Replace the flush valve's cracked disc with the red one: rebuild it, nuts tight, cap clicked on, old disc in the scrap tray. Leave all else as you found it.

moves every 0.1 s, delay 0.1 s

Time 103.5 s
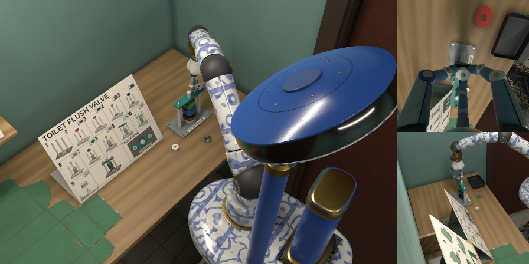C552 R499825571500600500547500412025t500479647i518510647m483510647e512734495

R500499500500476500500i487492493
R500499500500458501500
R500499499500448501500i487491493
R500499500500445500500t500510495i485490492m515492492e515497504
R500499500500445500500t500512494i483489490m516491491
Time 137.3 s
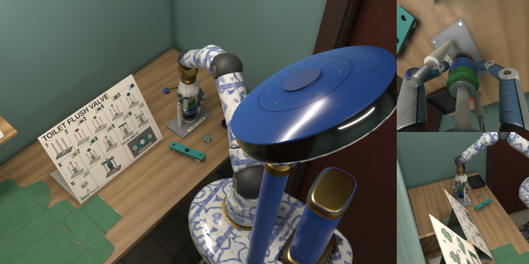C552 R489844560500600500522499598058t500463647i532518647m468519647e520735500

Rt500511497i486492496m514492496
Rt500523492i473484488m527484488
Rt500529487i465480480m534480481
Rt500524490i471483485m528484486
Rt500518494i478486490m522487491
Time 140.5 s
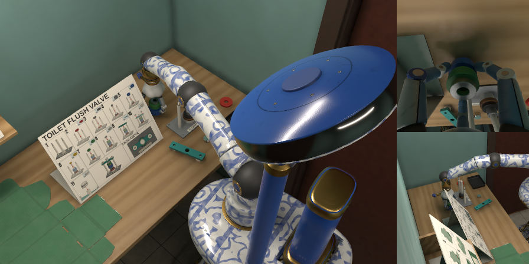C552 R454854568501600500597499522051t500466646i529516646m471517646e495768502

R500510501
R500509500500500500500
Rt500510497m511493496
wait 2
R500501500t500505499i494496498m506496499
R500500500t500499500i500500501m500500501
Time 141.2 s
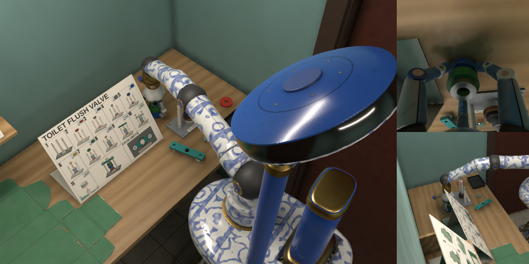C552 R454860569500600500598500519051t500466646i529516646m471517646e495772502

Ri501500500m499500500
R500500500t500499500i501501500m499501500
R500499500t500498500i502501500m499501500
R500496500t500497500i502501500m498501500
R500487500t500495500i505503500m495502500
R500477500m495502500
R500469500
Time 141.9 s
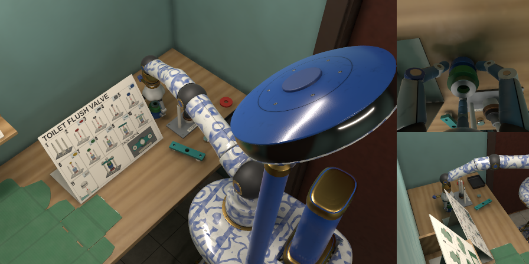C552 R453857569500600500598500519060t500461646i533519647m468519646e495770502

R500466500
R500474500t500499500m499501500
R501483500
R505481501500501500500
R511471502500502500500
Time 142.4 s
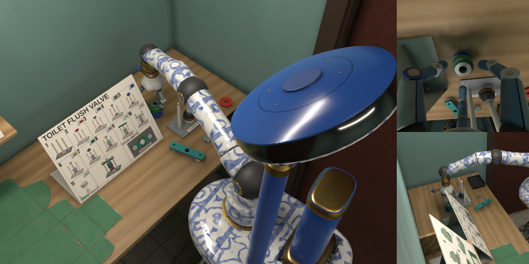C552 R454844569500600501598500519067t500459646i536520647m464520646e495762501

R522464504500504500500
R531463507499505500500
R539467509499506500500
R543472509500506499500
R546477509500507499500
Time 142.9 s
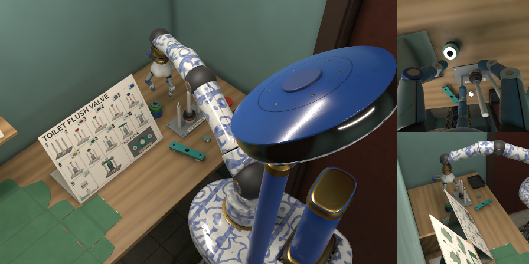C552 R466827572499600501599501512067t500459646i536520647m464521646e503749500

R548481510499508500500
R550487512499508500500
R551491512500508500500
R551497511500508499500
R550503511500508499500e525498507
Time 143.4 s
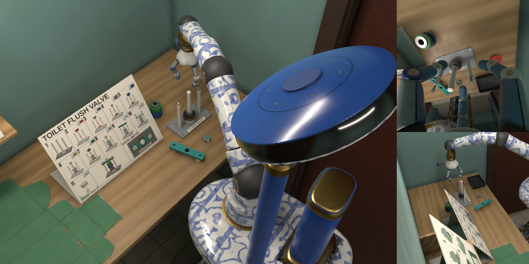C552 R489819577500600500600500500067t500459646i536520647m464521646e515740500

R549511511500508500500e525503509
R548518511500508500500e522507509
R543526510500508500500
R537533509500507500500
R530541507500507500500
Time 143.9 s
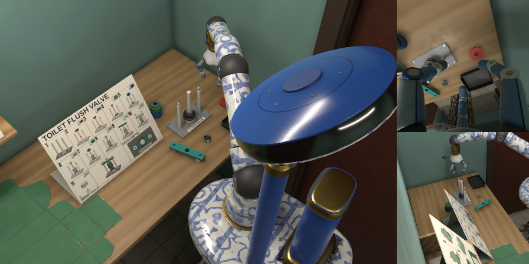C552 R517825583500600500599500484067t500459646i536520647m464521646e527742505

R523546505500506499500
R516548503501506499500
R510548502501505500500
R505540501501503500500
R502530501501502500500
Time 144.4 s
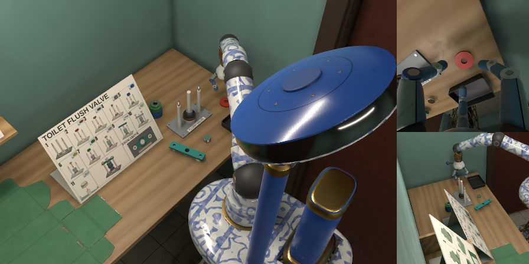C552 R528849586500600500596500473067t500459646i536520647m464521646e531754511

R501516500
hold
R500500500500500500500
hold
hold
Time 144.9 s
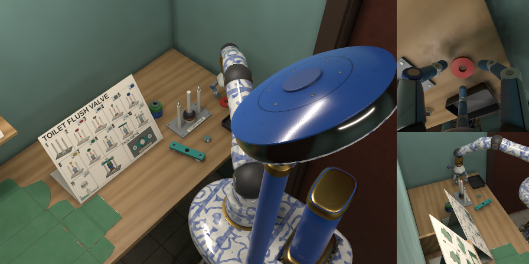C552 R529857586500600501596500471067t500459646i536520647m464521646e531759512

R500506499
R500512499
R500516499
R500515499
R500509500
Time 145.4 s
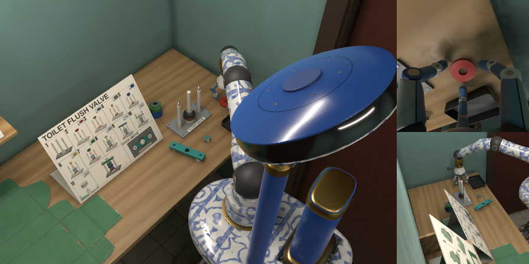C552 R528862586500600500596500471067t500459646i536520647m464521646e531762513

hold
hold
R500501500t500502500i498499500m502499500
R500499499t500508500i493496500m507496500
Rt500501500i498499500m502499500
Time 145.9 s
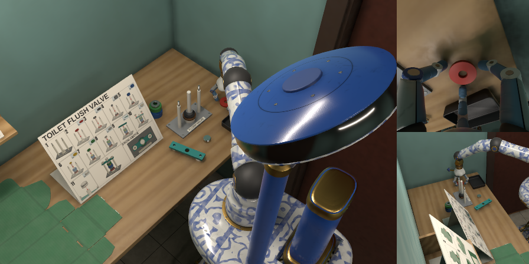C552 R529863586500600500596500471065t500460646i535520646m464520646e531763513

Rt500504499i494496499m506497499
Rt500506499i493496499m508496499
Rt500501501i499500501m501500501
Ri501501501m499501501
Rt500502499i496498499m503498499
Rt500507498i492495498m508495498
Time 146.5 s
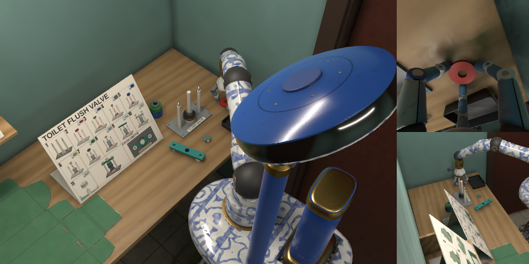C552 R529863586500600500596500471054t500465647i530517647m470518646e531762513

hold
Rt500505499
R500498500
R500495500
R500492500
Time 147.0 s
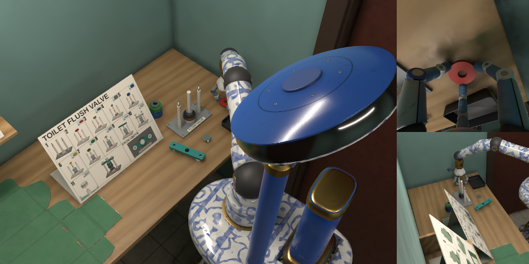C552 R529863586500600500596500471051t500466646i528516646m471517646e531762513

R501489498
R504484488500499500500
R507480476500498500500
R504478463499496500500
R498479455499495500500
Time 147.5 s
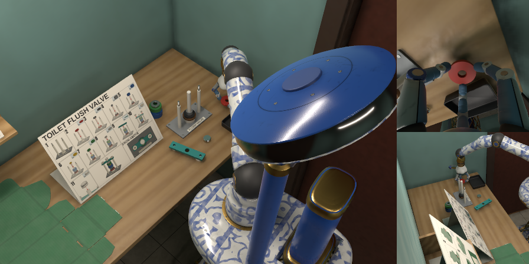C552 R530857582500600501596500472051t500466646i528516646m471517646e531752510

R490482451499494500500e498454474
R485485450499494500500e496460474
R481488450499493500500e493465474
R478490451499492500500e491470474
R475492452499492500500e489475475
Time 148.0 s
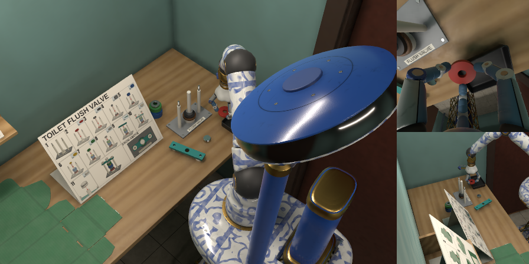C552 R525847556500600501598501482051t500466646i528516646m471517646e529728496

R474494453499493500500e489478476
R471496454499493500500e488481477
R469497455499492500500e486485478
R467499458499492499500e484488480
R465502460499494499500
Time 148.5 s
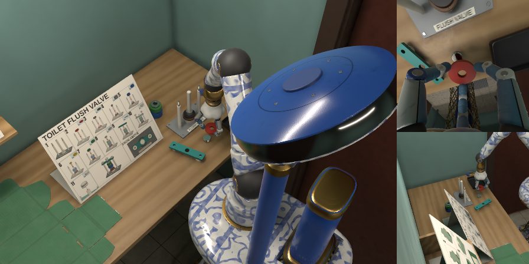C552 R511845532500600501600500496051t500466646i528516646m471517646e523717483

R462506466499495500500
R460510473499495501500
R466513487499496500500
R474513498499497500500
R486508502
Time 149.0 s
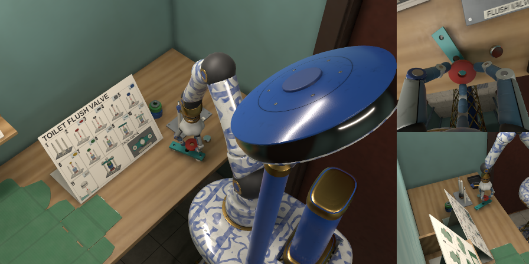C552 R492848516500600500600500506051t500466646i528516646m471517646e512716478

hold
R500500500
hold
R500501501
R500508501
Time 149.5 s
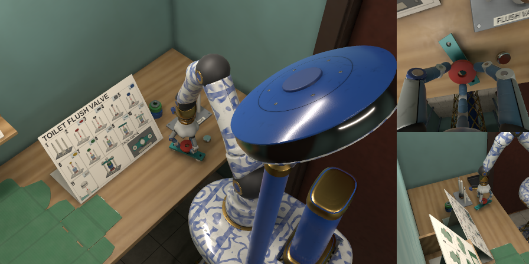C552 R488851517500600500600500507051t500466646i528516646m471517646e509719479

R501516500
R501518500i493497498
R500514500
R500507500
R500502500501500501500
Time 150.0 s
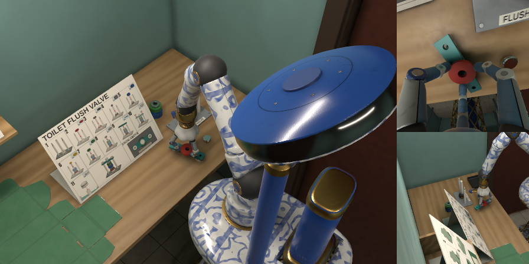C552 R488857517500600500600500507051t500466646i528516646m471517646e507723483

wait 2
R500501500t500503500i495498499m505497499
R500500500t500501500i498499500m502499500
Rt500499500i501500500m499500500
Ri501501500m499501500
R500500500t500498500i502501500m498501500
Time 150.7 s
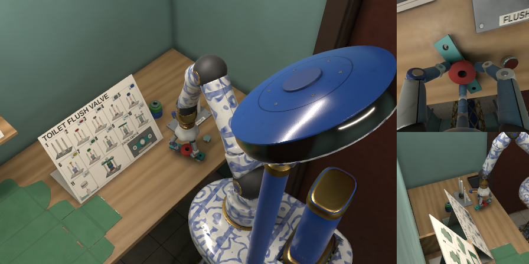C552 R488857517499600500600501507053t500464646i529517647m470517646e508723483

R500498500t500498500i502501500m498501500
R500495500t500495500i505503500m495503500
R501490501500501501500t500496500i505503500
R504485507499504506500
R508482514499507513500
R511483519500509520500
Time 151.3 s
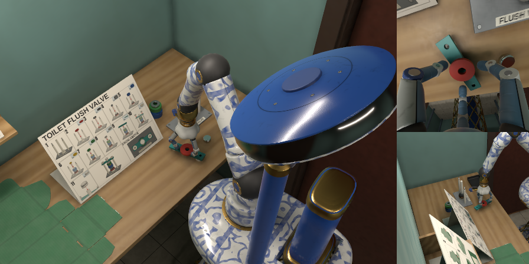C552 R488854518496600500600504505064t500460646i534520647m465520646e511720482

R512487520500509524500
R512491519501509526500m499500501
R511494518502509527500
R510495517503509527500
R509495517504509527500
